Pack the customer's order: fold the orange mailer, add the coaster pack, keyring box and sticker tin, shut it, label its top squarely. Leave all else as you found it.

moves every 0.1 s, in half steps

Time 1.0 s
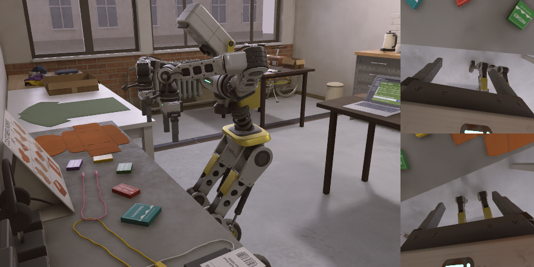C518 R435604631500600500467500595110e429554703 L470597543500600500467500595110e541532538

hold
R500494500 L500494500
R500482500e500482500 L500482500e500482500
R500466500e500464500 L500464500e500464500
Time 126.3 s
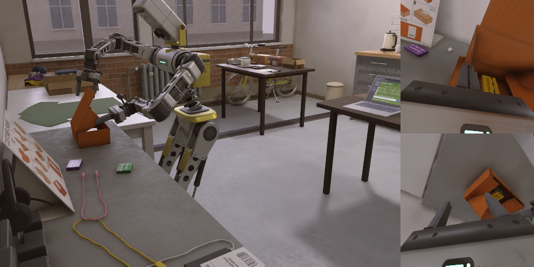C518 R343592703484596476598512484079e372528787 L373610643415523453450494587002e453588606

R476448457540416484500e471488398
R478448451539418483500
R485454444536426483500
R506472431528448480500
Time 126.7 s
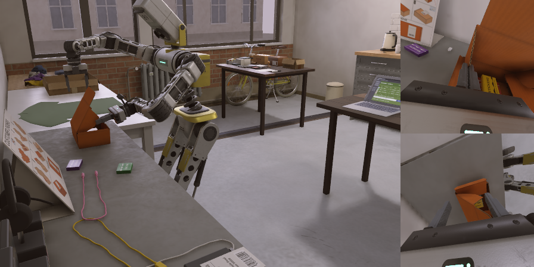C518 R340581692505600500591496541079e368525761 L373611643415523453451494587002e453588606

R530494417519476479500
R546510408514494480500
R550514406511500481500
R555534416505502486500
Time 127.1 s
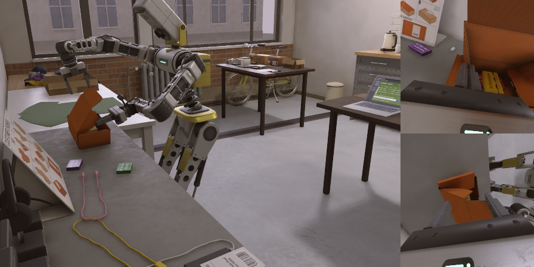C518 R351581675521597512585476547079e370528735 L374614643416527452449494586000e454588605

R555560458499506494500
R541548511498506499500
R519524518
R503510502500502500500e499494504
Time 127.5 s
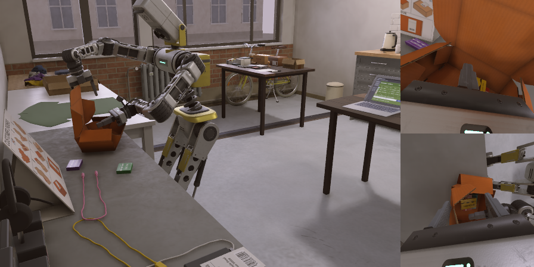C518 R358589674522597512586475545079e369531735 L374615643416529454450496587000e454589606

hold
hold
R500500500500500500500 L500500500
hold
hold
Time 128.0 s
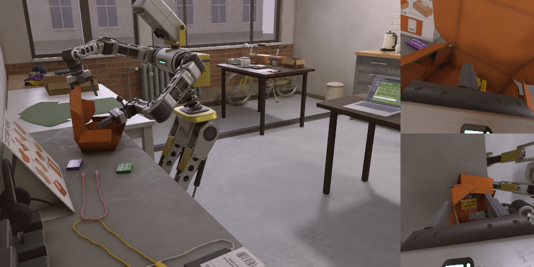C518 R358589674522597512586475545079e370530735 L374615643416529454450496587000e454589606

hold
hold
R473482501500500500511 L495470504504502491540
R446462504 L491442506507504478540
R443454516 L492450512514508461540e476454486
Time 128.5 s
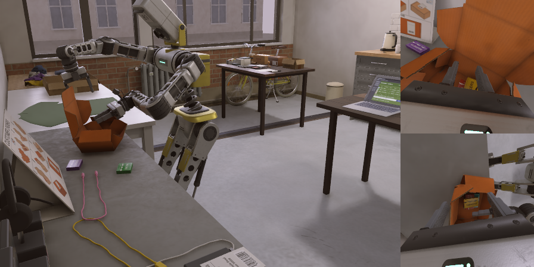C518 R350584674522597512586475545090e370530733 L373607644419540457452498588052e453585604

R451456532 L499478516519512448540e475454490
R463462550 L505492521521514441540e475462497
R475472565 L510500521522512440530e472464502
R491484574 L511506522522512440500
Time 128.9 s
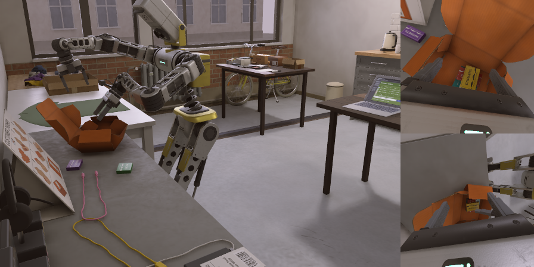C518 R343577686522597512586475545090e369527739 L374605648441576473461503592110e447576603

R497494575 L512508521522514440500
R487512569498500506500 L517508521525514439500
R472528558494500513500 L520508521524512441500
R460542548490500518500 L520508521522514440500e463476526
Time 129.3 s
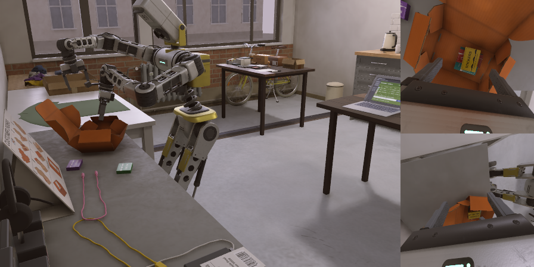C518 R339580700516598508587482546090e367526756 L377607652479597492472502596110e440572607

R452550538489502519500 L518506520521512444500e464460521
R449554533488502521500 L511502512514506466500e478468511
R452550530491500520500 L504500505503502488500e492486504
R472530520494500513500 L502500501
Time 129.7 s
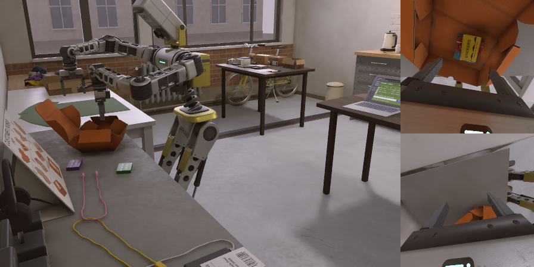C518 R329591707501600501589498546090e366530767 L379607654500600500477500597110e435566610

R491510506 L500500500500500500500
hold
hold
hold
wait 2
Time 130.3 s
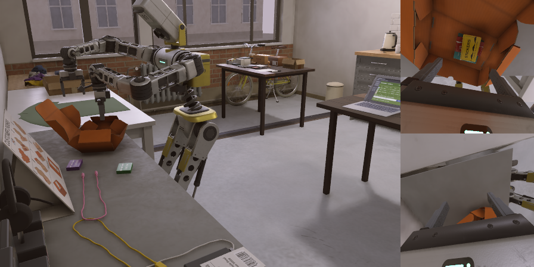C518 R329591707501600500589499546090e366530768 L379607654500600500477500597110e435566610

L489532498
L479562495
L476574496500502500500
L479574495
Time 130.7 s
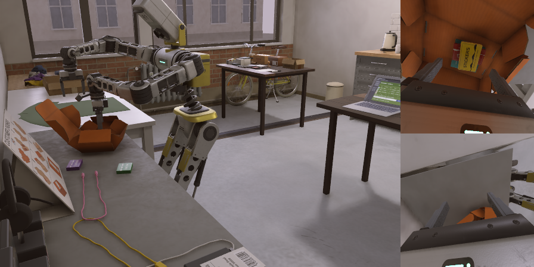C518 R329591707501600500589499546090e366530768 L375620653500600500477500597110e434571613

L488574497
L496574499
L500564500
L500550500
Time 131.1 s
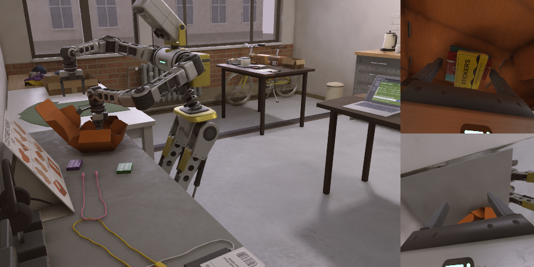C518 R329591707501600500589499546090e366530768 L374634653500600500477500597110e435577615

L500528500
hold
hold
hold
L501498498500500500477
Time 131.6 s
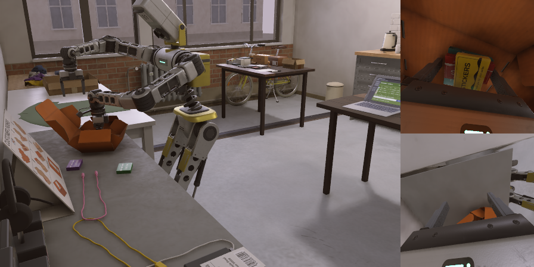C518 R329591707501600500589499546090e366530768 L374637653500600500477500597110e436579616

hold
L500500500
hold
L500484500
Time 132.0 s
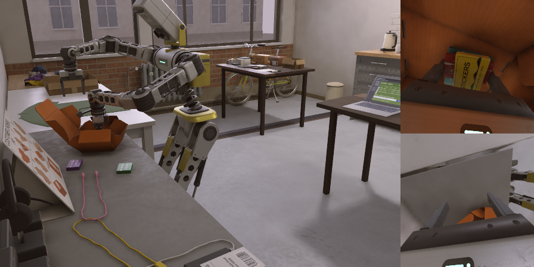C518 R329591707501600500589499546090e366530768 L374637653500600500477500597090e436579615

L500454500e494476491
L497430501e491464489
L500424500e490462490
L500426500
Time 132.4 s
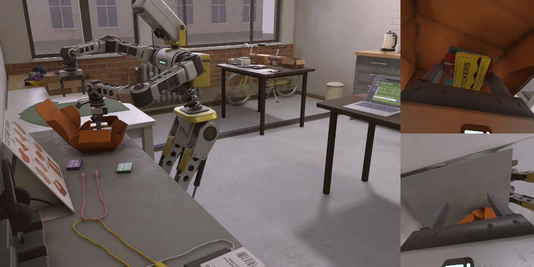C518 R329591707501600500589499546090e366531768 L374624653500600500477500597089e434573613

L500426500
L500428500
L500428500
L499444502
